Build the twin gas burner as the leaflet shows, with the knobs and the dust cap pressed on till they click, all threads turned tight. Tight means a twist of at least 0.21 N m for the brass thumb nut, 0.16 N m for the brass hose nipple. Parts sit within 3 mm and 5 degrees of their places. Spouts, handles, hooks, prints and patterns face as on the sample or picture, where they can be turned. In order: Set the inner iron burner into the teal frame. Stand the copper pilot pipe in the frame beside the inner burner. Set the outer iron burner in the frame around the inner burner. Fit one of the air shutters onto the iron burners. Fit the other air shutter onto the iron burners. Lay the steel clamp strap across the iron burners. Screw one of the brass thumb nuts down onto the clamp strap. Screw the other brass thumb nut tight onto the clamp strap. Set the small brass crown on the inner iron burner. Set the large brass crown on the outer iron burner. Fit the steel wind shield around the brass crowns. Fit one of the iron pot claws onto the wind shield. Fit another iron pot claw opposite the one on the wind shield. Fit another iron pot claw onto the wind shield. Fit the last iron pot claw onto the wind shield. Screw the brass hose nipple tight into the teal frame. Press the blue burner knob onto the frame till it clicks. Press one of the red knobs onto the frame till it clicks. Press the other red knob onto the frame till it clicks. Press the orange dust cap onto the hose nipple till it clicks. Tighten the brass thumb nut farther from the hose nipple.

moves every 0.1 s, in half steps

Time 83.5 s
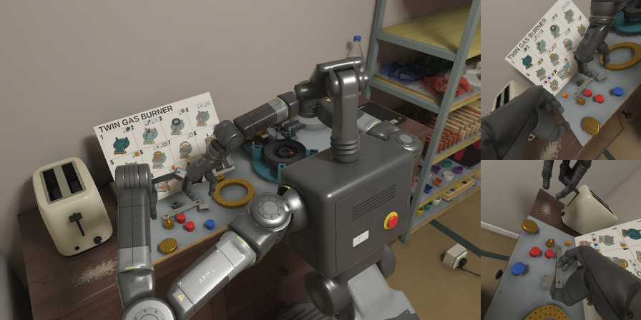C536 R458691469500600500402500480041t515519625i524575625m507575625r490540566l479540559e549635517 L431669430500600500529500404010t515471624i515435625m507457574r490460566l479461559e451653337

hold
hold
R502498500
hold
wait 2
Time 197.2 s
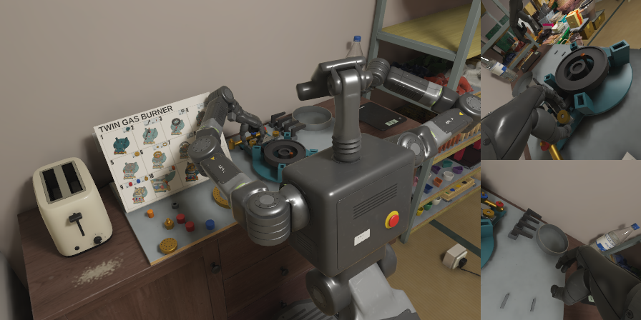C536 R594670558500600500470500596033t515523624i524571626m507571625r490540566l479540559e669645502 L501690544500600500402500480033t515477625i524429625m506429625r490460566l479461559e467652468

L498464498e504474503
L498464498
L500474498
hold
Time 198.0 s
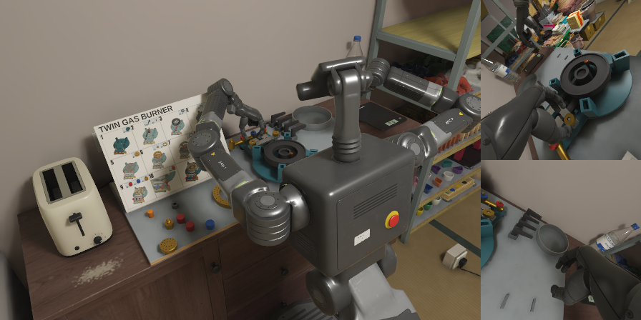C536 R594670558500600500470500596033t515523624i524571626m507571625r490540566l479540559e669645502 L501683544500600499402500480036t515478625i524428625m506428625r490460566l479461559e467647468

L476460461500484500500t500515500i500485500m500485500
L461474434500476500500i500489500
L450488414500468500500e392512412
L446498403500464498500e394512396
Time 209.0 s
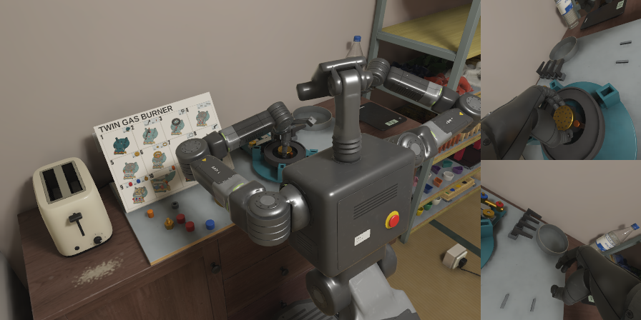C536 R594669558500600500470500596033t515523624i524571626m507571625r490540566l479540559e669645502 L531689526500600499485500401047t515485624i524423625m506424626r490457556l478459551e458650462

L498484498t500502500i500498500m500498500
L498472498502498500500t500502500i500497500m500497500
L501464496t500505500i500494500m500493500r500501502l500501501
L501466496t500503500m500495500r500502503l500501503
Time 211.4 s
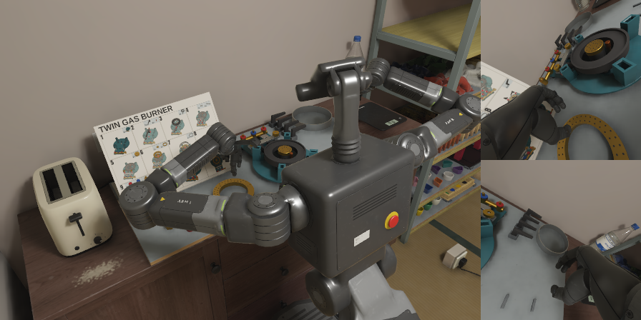C536 R594669558500600500470500596033t515523624i524571626m507571625r490540566l479540559e669646502 L485692502500600500486500401033t515477624i524429625m507429625r490460566l478461560e429655419

L500516498
hold
hold
hold
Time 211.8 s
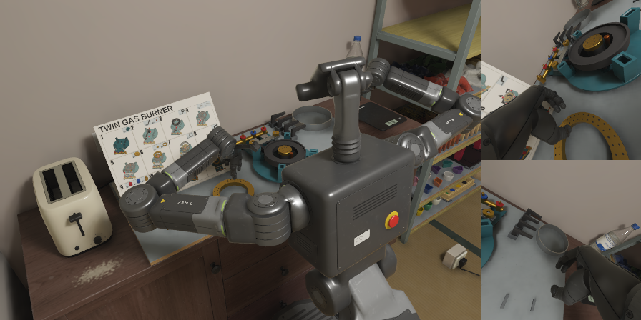C536 R594669558500600500470500596033t515523624i524571626m507571625r490540566l479540559e669646502 L485694502500600500486500401033t515477624i524429625m507429625r490460566l478461560e429657419

L498510498
L500522498
L500532498
L500534498t500497500i500502500m500502500
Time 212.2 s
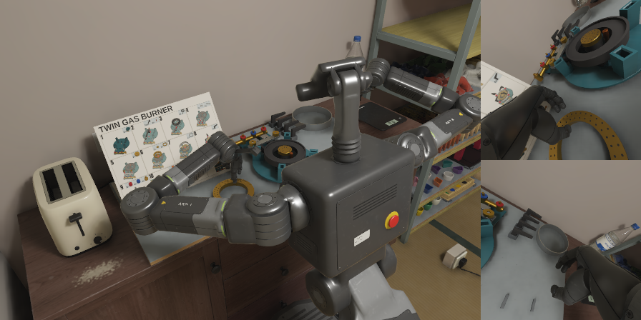C536 R594669558500600500470500596033t515523624i524571626m507571625r490540566l479540559e669646502 L485699502500600500486500401033t515477624i524429625m507429625r490460566l478461560e429659419

L498532498t500495500i500505500m500505500
L498526498t500495500
L498514498t500496500i500505500m500505500
Lt500496500i500505500m500505500
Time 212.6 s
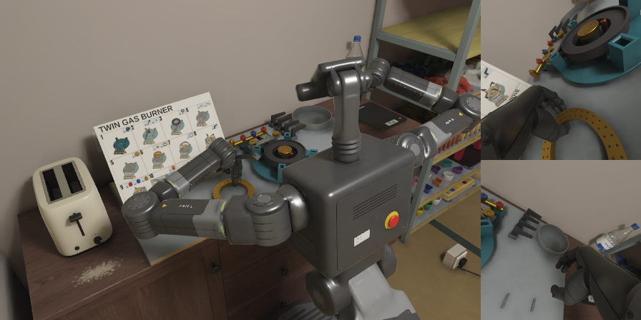C536 R594669558500600500470500596033t515523624i524571626m507571625r490540566l479540559e669646502 L485704502500600500486500401022t515472624i524435625m507435625r490460566l478461560e430662418

Lt500496500i500505500m500505500
Lt500499500i500505500m500505500
Lt500501500i500505500m499500500
Lt501488496i499505498m499505497r500500499l500500499
Lt502474491i498510496m499510495r500500497l501500497
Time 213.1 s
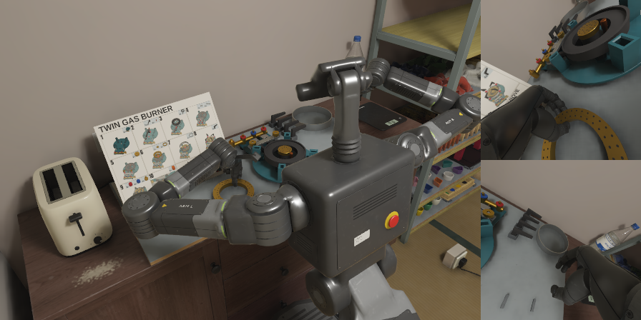C536 R594670558500600500470500596033t515523624i524571626m507571625r490540566l479540559e669646502 L485704502500600500486500401016t515470624i524439625m506439625r490460565l478461559e430662418

Lt504465485i497514494m500515493
L500486498t504467486r500500497l501499497
L500476498i498516494m499515493r500500497
L500466498500500500500r500500497l500500498
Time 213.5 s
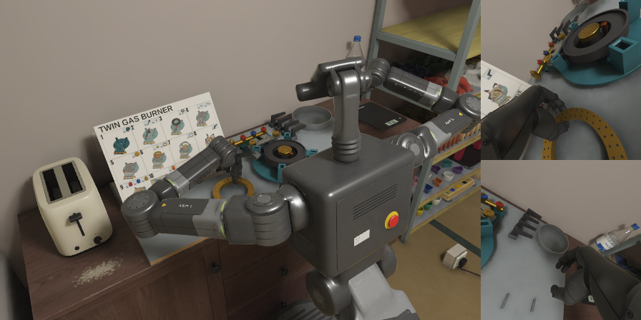C536 R594669558500600500470500596033t515523624i524571626m507571625r490540566l479540559e669646502 L485701502500600500486500401014t515469624i524440625m506439624r490460561l479460556e430661418

L500462498i498515494r500500497l500500498
L500462498e499476506
L498468498t504466485m499513495r500499497l500499498e499478504
L498478498
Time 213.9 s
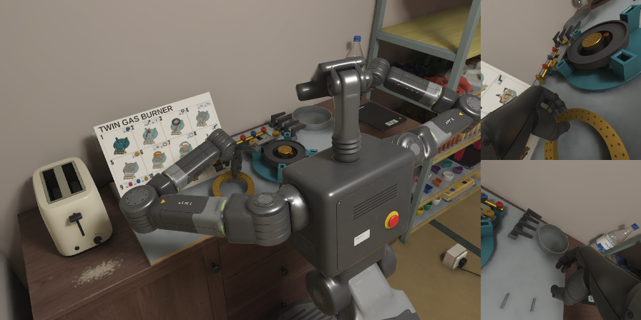C536 R594669558500600500470500596033t515523624i524571626m507571625r490540566l479540559e669646502 L485695502500600501486501401014t516470625i524441625m505441624r490459558l479460553e429657419

hold
L500496498498500500500i498513495m500512495r500499499l500499498
hold
hold
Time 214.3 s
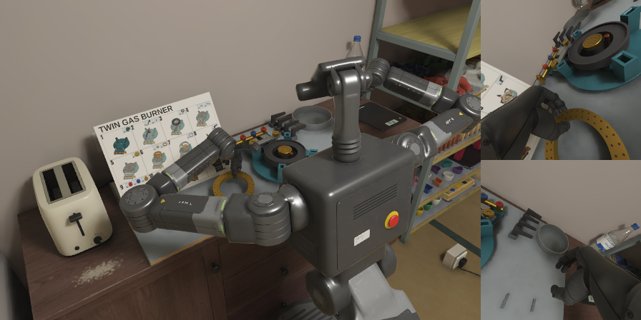C536 R594670558500600500470500596033t515523624i524571626m507571625r490540566l479540559e669646502 L485695502500600500486500401014t516470625i524441625m506441624r490458557l478459551e429657419

Lt503465484r499499499
R498498500t500502500i500496500m500497500 L499492496
R493500517500504500500t500505500i500494500m500495500 L500474498
R487504538500508500500i499494500m500495500 L504452503498496502500
R480510570500512500500t500504500i499496500m500496500 L519428520496488499500
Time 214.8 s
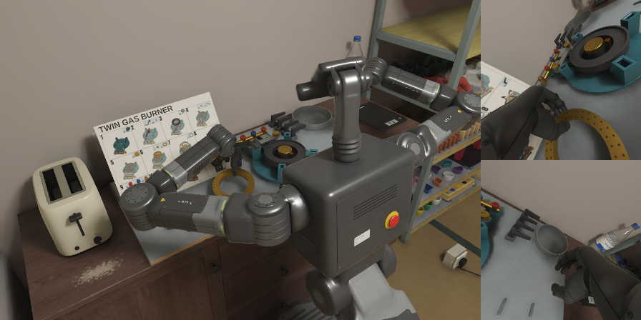C536 R592670562500600500473500596024t515527624i524566626m506566625r490540566l479540559e668643504 L485690502500600500487500401014t516470625i524441625m506441624r490458556l478458551e429655420

R472516591500516500500t500504500m500497500 L538418537496480499500
R467518606502518500500t501509498i500494498m500495498r500500499 L559430555496470499500
R467518608502518500500t500501500i500499500m500499500r500499500e434446553 L570456565496462501500e560458612
R469516606502520500500e426450554 L575472570496460501500e572462612
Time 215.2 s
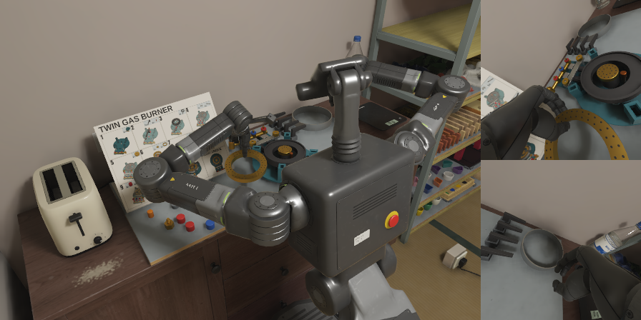C536 R586674582500600499484501599013t516533623i523561625m506562624r490540565l479540559e657632515 L496678513501600498507498400014t515470625i524441625m506441624r490458556l478458551e438647439

R467514606502520500500t499497501r500500501e417460555 L577474572498460500500e583464606
R467516606502520500500e409474555 L575476570498460500500e593468597
R465516608502518500500e401484554 L573476570496458499500e602468589
R467516608502520500500e391494552 L573482570496458501500e610470580
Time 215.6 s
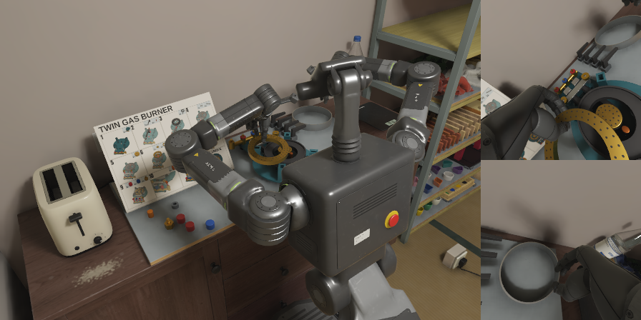C536 R579678605500600499498501600018t515530624i523563626m506563625r490540566l479540559e638626526 L511674529502600496535496407014t515470625i524441625m506441624r490458556l478458551e456640460

R468516604502520500500e384508549 L570490565498462502500i497513495m500511495r500499499e608470566
R469522594502518500500e383524542 L547508543498476500500e576474540
R473526587502516500500e382538536 L523524518498488500500e534484512
R479534559 L504524503e511494504
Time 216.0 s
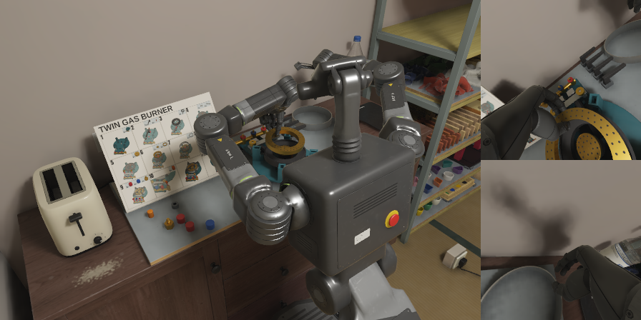C536 R573684626500600499511501599018t515530624i523563626m506563625r490540566l479540559e614629535 L522676539502600495553495415014t516470625i523440625m507441624r490457556l478458551e472634469

R487540528504506501500 Le502498500
R497532508 L501496496500500498500
R502514500502502500500
hold
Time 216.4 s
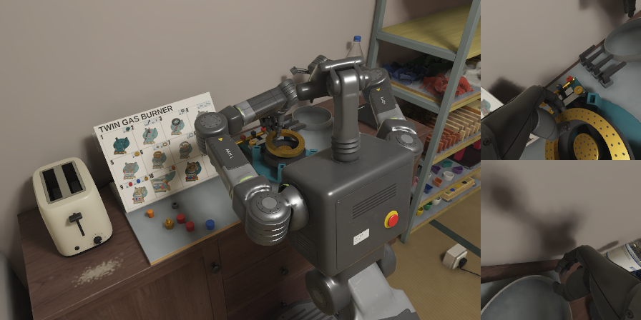C536 R572690630500600500514500599018t515530624i523563626m506563625r490540566l479540559e608634536 L522678539502600496553495415014t516470625i523440625m507441624r490457556l478458551e472634469

hold
hold
hold
Lm499510496
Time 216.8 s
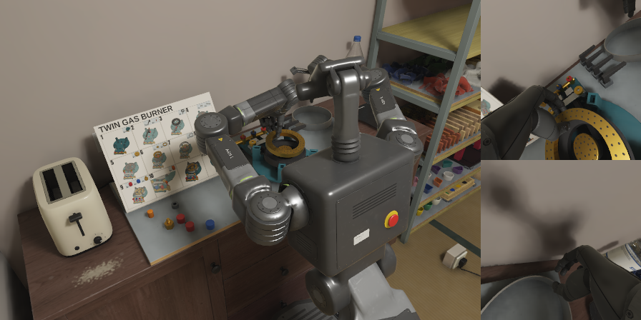C536 R572690630500600500514500599018t515530624i523563626m506563625r490540566l479540559e608634536 L522678539502600496553495415014t516470625i523440625m507441624r490457556l478458551e472634469

R501494494
hold
hold
R501496496
Lt502464483
